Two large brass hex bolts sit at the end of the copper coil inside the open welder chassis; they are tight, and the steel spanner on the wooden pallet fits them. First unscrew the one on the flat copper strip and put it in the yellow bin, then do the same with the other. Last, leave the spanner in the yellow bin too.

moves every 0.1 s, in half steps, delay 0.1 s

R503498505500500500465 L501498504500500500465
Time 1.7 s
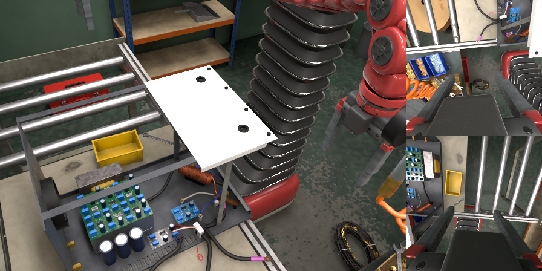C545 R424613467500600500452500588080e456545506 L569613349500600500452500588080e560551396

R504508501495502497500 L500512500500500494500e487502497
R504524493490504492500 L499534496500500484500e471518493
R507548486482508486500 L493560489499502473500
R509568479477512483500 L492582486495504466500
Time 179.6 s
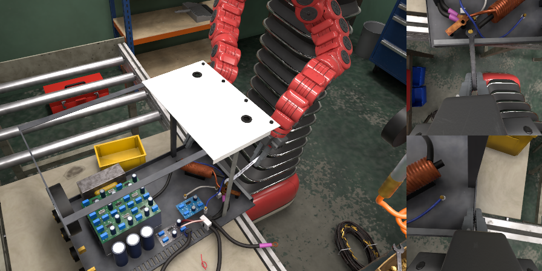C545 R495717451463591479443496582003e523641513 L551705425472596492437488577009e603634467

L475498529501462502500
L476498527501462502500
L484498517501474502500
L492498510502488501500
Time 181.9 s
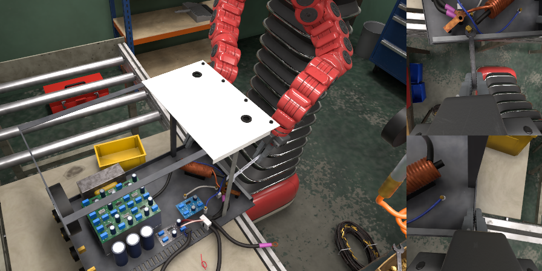C545 R495717451463591479443496582003e523641513 L554702425475597502446484582009e602632463

L519496464498544499500
L516494460498544499500
L514496461498544499500
L510494460498544499500
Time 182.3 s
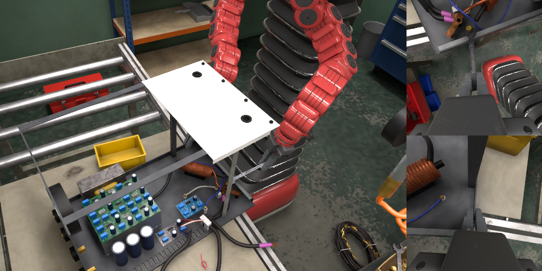C545 R495717451463591479443496582003e523641513 L557702418477597508470485594009e602630453

L506494461499544498500
L504494462499544498500
L501494458498544501500
L497494457498544501500
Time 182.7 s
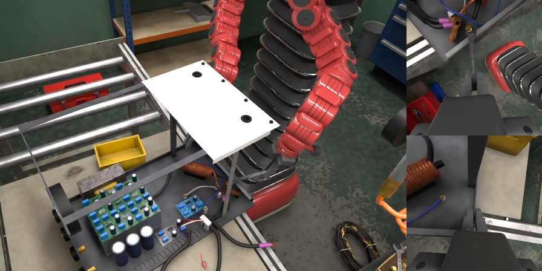C545 R495717451463591479443496582003e523641513 L558702410480597514497485599009e598628443

L497494464498542499500
L495494474498530499500
hold
L496500499
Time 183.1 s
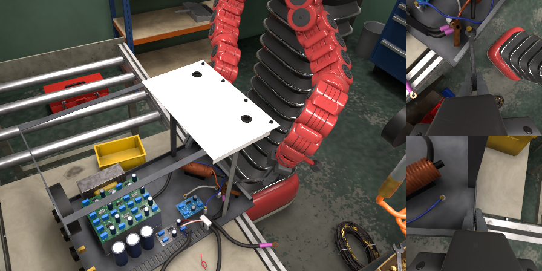C545 R495717451463590479443496582003e523641513 L557702404483597518519485597009e592626435

L492502502
L490504503501500502500
L492506502499500504500
L494512502501500510500
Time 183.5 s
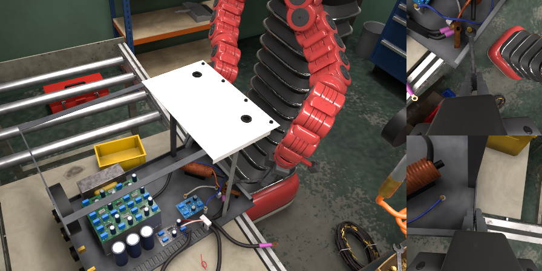C545 R495717451463591479443496582003e523641513 L556703404483597518520486597009e590627434

L497516505499496513500
L500514516498482509500
L504504530497468505500
L504500540499458502500
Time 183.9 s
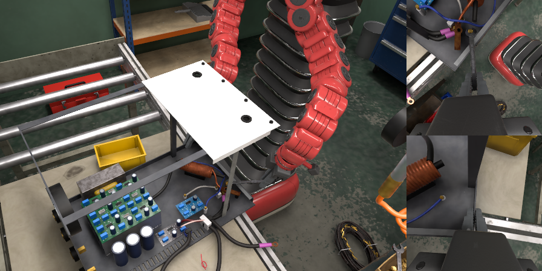C545 R495717451463591479443496582003e523641513 L555705405477596516515487598009e592629436

L501498543501454504500
L497500544503454503500
L495498545502454501500
L493498543502454501500
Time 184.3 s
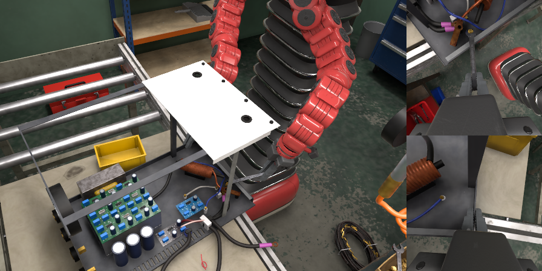C545 R495717451463591479443496582003e523641513 L556705412472596508487488598009e600631447

L491498544502454501500
L488498542502454501500e513504550
L486498541502454501500
L482500540502454501500
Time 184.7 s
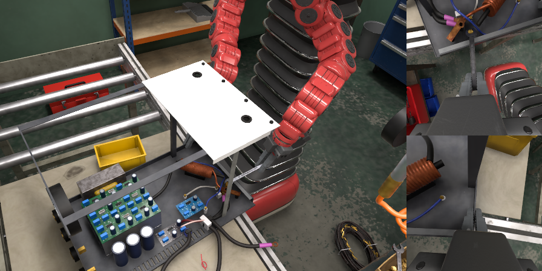C545 R495717451463591479443496582003e523640512 L553705420471596498456488589009e604632460

L479498539502456501500
L477498537502454501500
L474496536502456501500
L472498534502454501500
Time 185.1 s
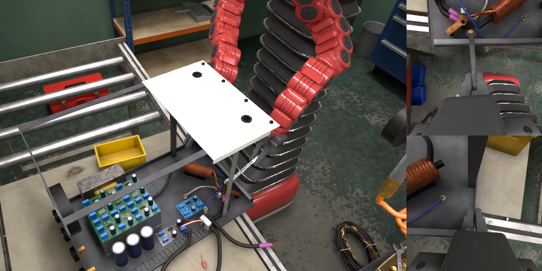C545 R495717451463591479443496582003e524640513 L550705426472596491435488575009e603634467

L473498530502458501500
L481498522502470501500
hold
hold
